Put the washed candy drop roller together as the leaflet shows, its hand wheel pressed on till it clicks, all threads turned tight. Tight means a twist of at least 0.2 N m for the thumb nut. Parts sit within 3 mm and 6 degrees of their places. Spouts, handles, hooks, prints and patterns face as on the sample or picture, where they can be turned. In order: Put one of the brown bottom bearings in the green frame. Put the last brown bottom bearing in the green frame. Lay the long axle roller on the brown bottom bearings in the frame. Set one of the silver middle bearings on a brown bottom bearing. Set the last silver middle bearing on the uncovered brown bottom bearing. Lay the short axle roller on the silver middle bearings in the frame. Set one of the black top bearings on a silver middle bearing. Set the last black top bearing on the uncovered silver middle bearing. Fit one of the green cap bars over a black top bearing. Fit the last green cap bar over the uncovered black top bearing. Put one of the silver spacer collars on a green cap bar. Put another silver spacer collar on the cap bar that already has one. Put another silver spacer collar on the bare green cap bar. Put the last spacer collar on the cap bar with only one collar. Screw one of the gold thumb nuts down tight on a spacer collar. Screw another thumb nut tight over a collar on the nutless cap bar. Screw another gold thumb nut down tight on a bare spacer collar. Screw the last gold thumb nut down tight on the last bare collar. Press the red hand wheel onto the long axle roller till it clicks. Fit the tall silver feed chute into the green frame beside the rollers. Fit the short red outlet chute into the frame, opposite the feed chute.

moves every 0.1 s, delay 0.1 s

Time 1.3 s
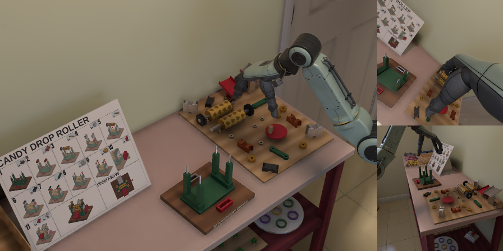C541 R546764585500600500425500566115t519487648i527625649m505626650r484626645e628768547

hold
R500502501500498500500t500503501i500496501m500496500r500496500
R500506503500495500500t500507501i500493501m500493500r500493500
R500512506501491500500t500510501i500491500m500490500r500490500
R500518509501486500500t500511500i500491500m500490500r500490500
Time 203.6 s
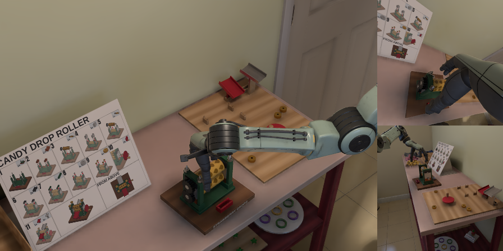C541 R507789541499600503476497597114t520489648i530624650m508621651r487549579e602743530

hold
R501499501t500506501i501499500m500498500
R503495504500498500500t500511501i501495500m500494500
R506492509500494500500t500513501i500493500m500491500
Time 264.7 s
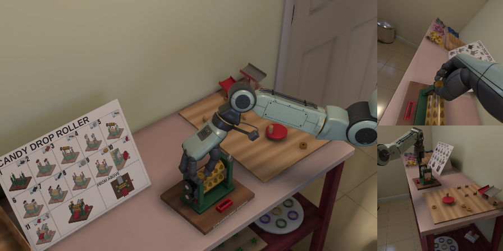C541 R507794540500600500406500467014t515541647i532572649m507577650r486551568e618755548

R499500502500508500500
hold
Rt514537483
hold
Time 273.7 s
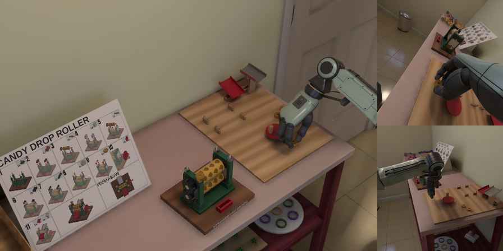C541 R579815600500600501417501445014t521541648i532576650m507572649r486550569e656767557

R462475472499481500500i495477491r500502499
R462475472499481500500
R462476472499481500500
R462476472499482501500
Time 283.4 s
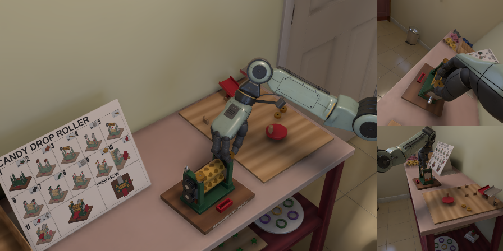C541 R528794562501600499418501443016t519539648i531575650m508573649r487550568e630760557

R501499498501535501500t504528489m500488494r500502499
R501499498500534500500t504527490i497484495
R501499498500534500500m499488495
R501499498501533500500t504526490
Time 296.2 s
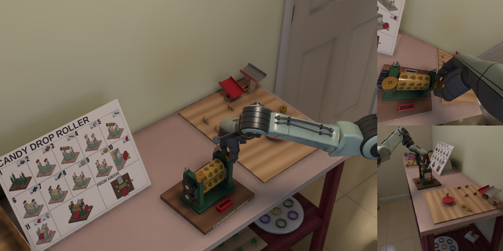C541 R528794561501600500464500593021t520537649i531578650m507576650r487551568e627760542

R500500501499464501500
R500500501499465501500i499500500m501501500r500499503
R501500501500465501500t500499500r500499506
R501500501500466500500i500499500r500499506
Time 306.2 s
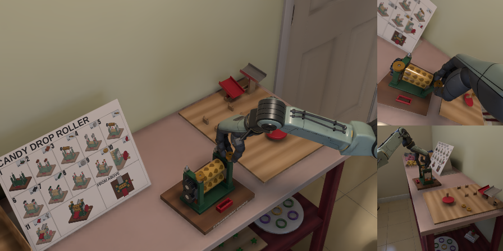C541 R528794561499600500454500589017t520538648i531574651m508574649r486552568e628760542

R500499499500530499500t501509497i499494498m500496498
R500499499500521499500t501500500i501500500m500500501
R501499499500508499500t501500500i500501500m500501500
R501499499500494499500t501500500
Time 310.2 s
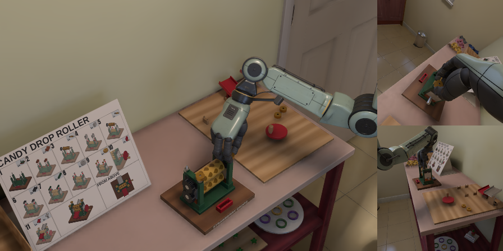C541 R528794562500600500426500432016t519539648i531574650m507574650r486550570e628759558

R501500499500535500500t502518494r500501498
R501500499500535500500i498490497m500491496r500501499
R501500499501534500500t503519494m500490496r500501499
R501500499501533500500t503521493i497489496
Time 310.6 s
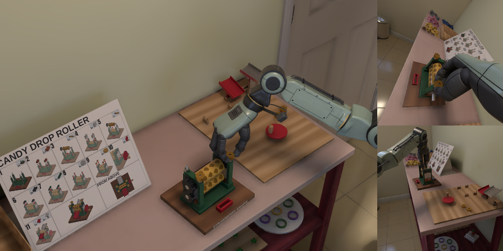C541 R529794561501600499402501480017t519538648i531574650m508574650r486551568e637763552

R501500499501533500500m500489495
R501500499501532500500
R501500499501532500500t503522493i498488496m499488495
R501500499501533500500t504524492i498487496m499487495
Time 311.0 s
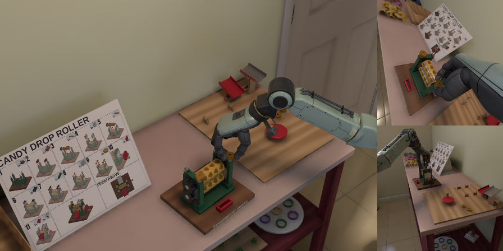C541 R528794561500600500405500530017t519538648i531574650m508574650r486552567e640764548

R501500499501534499500
R500500499501535499500
R500500499500536499500t503522492m500488495
R500500499500536499500
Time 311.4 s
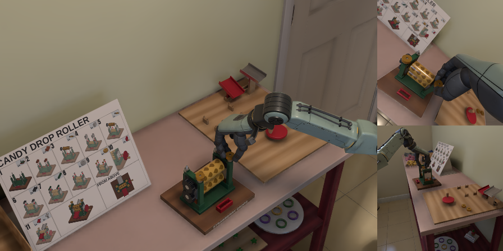C541 R528794561500600500433500574016t520539648i531574650m508574650r486552567e633762544

R500500499501535499500t502521493m500489495
R500500499501534499500t502518494i498489496m500491496
R500500499500528499500t501508498i499496499m500496499
R500499499500520499500t501500500i500501500m499500500
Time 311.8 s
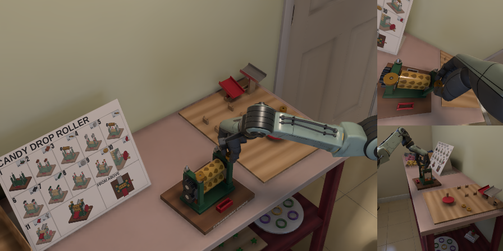C541 R528794561500600501480499598017t520538648i531574650m508575650r486552567e621757540

R500499499500506499500t500499500
R501500500500491500500i500501500m500500499
R501500500499478500500t500499500m500500499
R501500500499469500500t500498500i500502500m501502500
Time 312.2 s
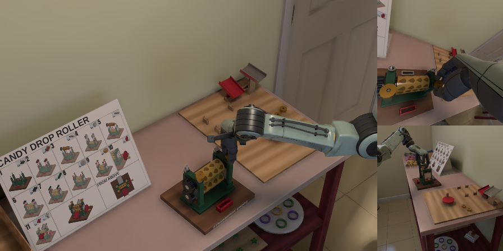C541 R528794561500600501480499598021t520537648i531577650m508576650r486552567e623758541

R501500500500466500500t500497500i500503500m500503500
R500500500500465500500i499502499m500503500
R500500501500465500500t500499500m500502500
R501500501500465501500r500499502
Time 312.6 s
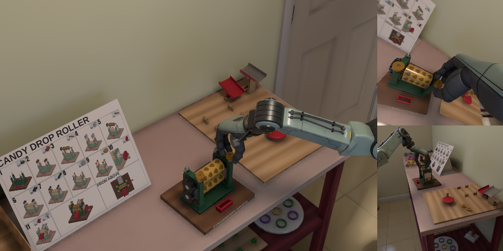C541 R528794561501600501434500575026t520534648i531579650m508579650r486552567e635763544

R501500501499465501500r500499506
R501500501499466500500r500499506
R500500501499467500500t500499500r500499507
R500501501499468500500r500499506
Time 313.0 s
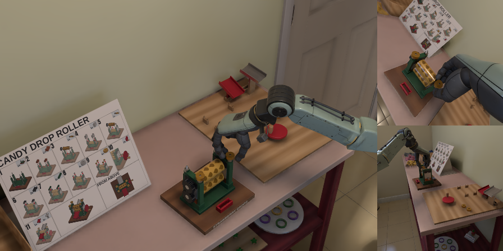C541 R529794561501600501405500530027t520534648i530580650m508580650r486550573e640764548

R500501501500468500500i500499500r500498505
R500500501500468500500r500499503
R500500501499467500500
R499500501499466500500m500499500
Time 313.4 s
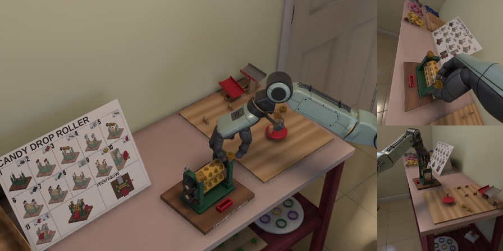C541 R529794561500600501402500481027t520533648i530579650m508580650r486548579e636763553

R499500501499465499500
R499500501499465499500
R500500501500465499500
R500500501500465499500
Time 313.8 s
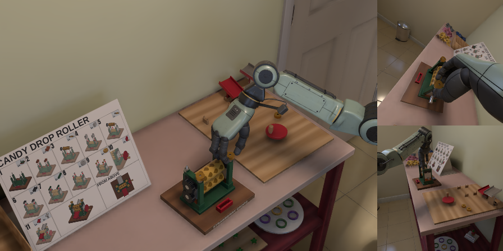C541 R528794562500600501426500433027t520533648i530579650m508579650r486548579e625758560

R500500501499465499500
R499500501499465499500
R499499500500468499500t500502500i500498500m500497500
R500499499500476499500t500504500i500497500m500495500
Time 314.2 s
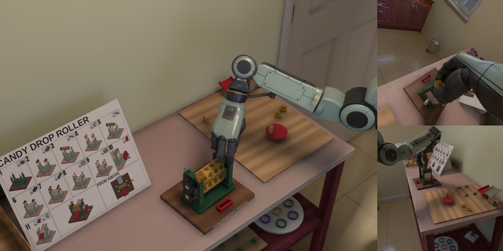C541 R528794562500600500471500404027t520533648i530579650m508579650r486548579e611749565

R500499500500486500500t500504500i500497500m500495500
R500499500500494500500t500504500i500496500m500499500
Rt500505499i500499500m500497499
Rt502520493i499492497m499490495r500500498
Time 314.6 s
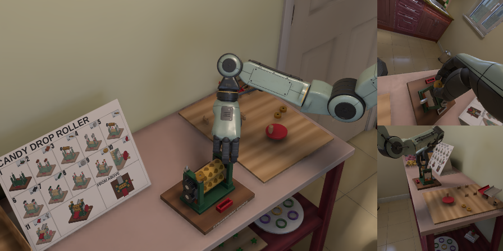C541 R528794562500600500490500401021t520535649i531576650m508575650r486548579e607746565

Rt504534487i498485495m499483492r500500496
R501500500500503500500t505537484i497482494m499481491
R501500500500510500500t505537484i497482493m499481491r500500497
R502500500500519500500i497481493r500500497
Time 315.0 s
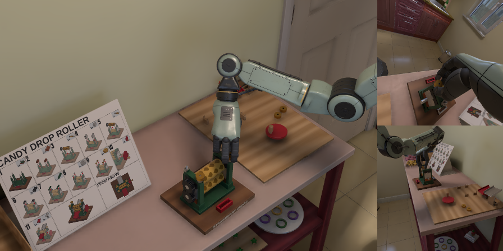C541 R528794562500600500486500401016t520539648i531575649m507573649r486549576e609747565

R502500499500528500500t504535485i497482493m500483492r500500497
R502500499500533500500t504533487i497483494m501485494r500501497
R502500499500535500500t503530489i497485495m501487495r500501497
R502500499500536500500t503527490i498486495m501488495r500501497
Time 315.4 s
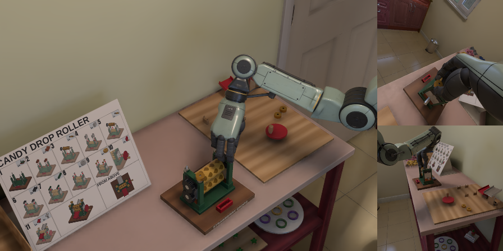C541 R528794562501600500445500416015t520539648i531575649m507572649r486549572e621755561

R502500499501536500500t502524491i498488496m500489495r500501497
R502501498501535500500t502521493i498489497m500490496
R502500498500535501500t502520494m500491496r500501498
R502500498500535501500t502519494i498490497r500502499
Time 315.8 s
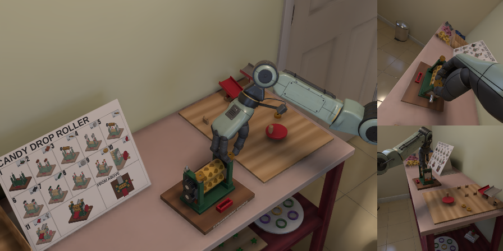C541 R528794562501600500410501457016t519538648i531575650m507573650r486550568e634762555

R501501498501535500500t502518494r500501499
R501501498501534500500m500491497
R501500498501533500500t503519494m500491496
R501500498500533500500t503521493i498489496m500490496
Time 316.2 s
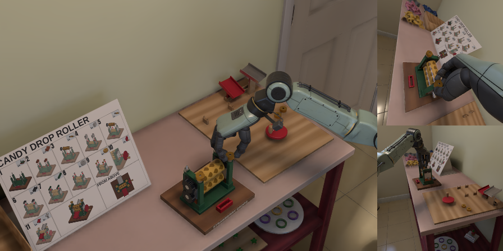C541 R529794562500600500400500508016t519539648i531575650m507573650r486552567e640764549

R500500498500533500500i497488496
R500500498501533500500
R500500498501535500500t503522492m500489495
R500500498501535500500t503523492i498487496
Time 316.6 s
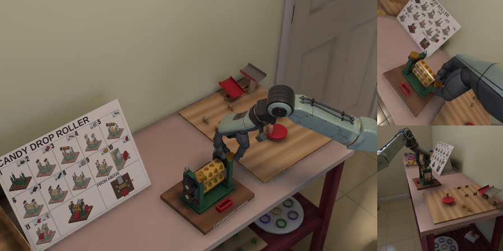C541 R529794561500600500417500556016t519539648i531575650m507573650r486552567e637763545

R500500498501535499500
R499500499500536499500t503524491i498486495m500488495
R499500499500536500500i497486495
R499500499501534500500t503518494i498490496m500491496
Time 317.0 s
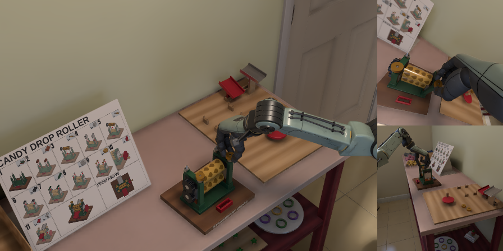C541 R529794561500600500458500591016t519539648i531575650m507573649r486552567e626759541

R499500499500527499500t501506498i499497499m500497499
R499500499500518499500t500499500i500501500m500501500
R500500500500503499500
R500500500500489500500i500501500m500501500
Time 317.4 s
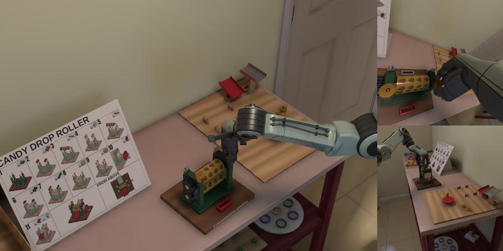C541 R528794561500600500491500600019t519537648i532577650m507574650r486552567e619756540

R500500500500477500500t500499500i500501500
R500500500500468500500t500497500i500503500m500503500
R500500500500465500500
R501500500500465500500i500501500
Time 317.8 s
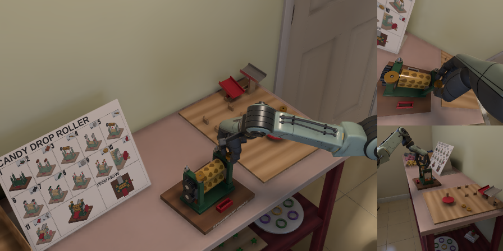C541 R528794561501600500454500589023t519535648i532579650m507577650r486552567e630761543

R501500501499465501500
R500500501499465501500i500499500
R500500501500466500500
R501500501500467500500m500501500r500499502
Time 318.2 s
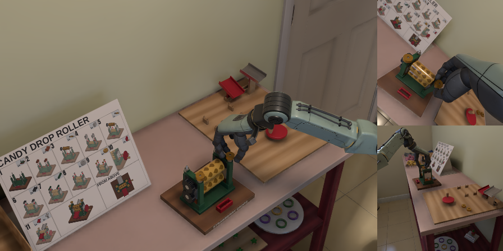C541 R529794561501600500414500552025t519534648i532579650m507578650r486552567e639764547

R500500501499468500500m501501500r500498505
R500500501499468500500
R500500501499467500500i499500500r500499505
R500501501499467500500r500499505
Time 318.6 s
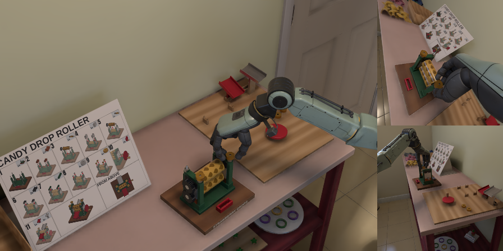C541 R529794561501600501400500504025t519534648i532579650m508579650r486550572e638764551

R500501501499467500500r500499506
R500500501500466500500t500499500
R500500501500465500500r500500503
R499500501499465499500
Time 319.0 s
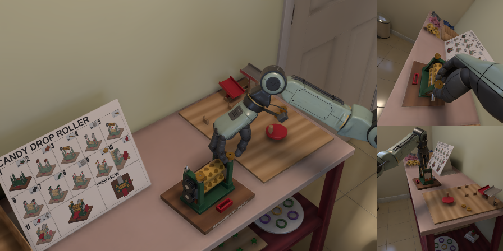C541 R529794562500600501412500453026t519534648i531579650m508579650r487548578e631760557

R499500501499465499500
R500500501500464499500
R500500501500465499500
R499500500500465499500t500499500
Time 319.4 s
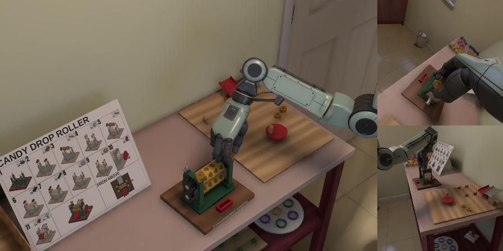C541 R528794562500600501449500414026t519533648i531579650m508579650r486549579e617753563

R500500500500470499500t500502500i500497500m500496500
R500499500500478499500t501504500i500496500m500495500
R500499500500488499500i500496500m500495500
R500499500500496500500t500503501i500496500m501500500
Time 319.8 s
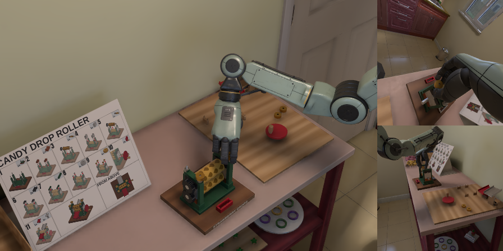C541 R528794562500600500488500401021t519535648i531576650m508575650r486549579e607746565

R501500500500499500500t500506499i499497499m500496498
Rt502522493i498490496m499489495r500500497
R500500500t504531488i498485495m499484493
R500500500500505500500t503528489r500500496
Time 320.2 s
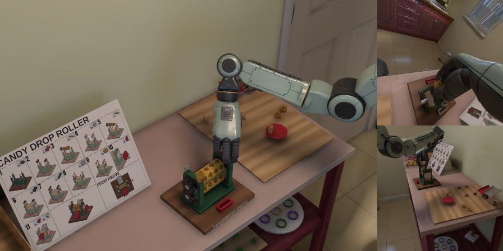C541 R528794562500600500489500401017t520538648i531574649m508574649r487549577e607746565

R501500500500511500500t503525491i498487496r500500497
R501500500500520500500t502523492i498488496m499487495r500500497
R501500500500529500500t503522492i498489496r500500497
R502500500500534500500t503524491i498488496r500501497
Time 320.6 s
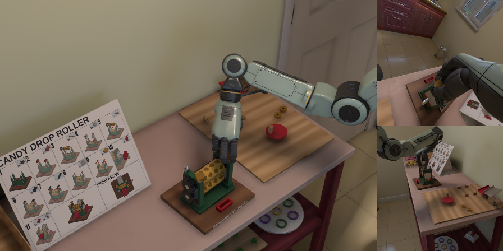C541 R528794562501600500466500406016t519538648i531574650m508574649r487549574e615751564

R502500500500535501500t503525491m499486494r500501497
R502500500501535501500t504527490i497487496m499485494r500501497
R501500500501535500500t504526491r500501497
R501500500500535500500t503525491m500486494
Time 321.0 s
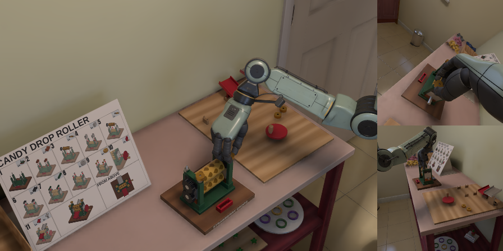C541 R528794562500600500423500436016t519539648i531574650m507574650r486550570e629759558

R501500500500535500500t503524491r500501498
R502500500501535500500t503523492i499488496m500487495r500501499
R502500499501534500500t503522492m500488495
R501500499501533500500t502521493i498489496
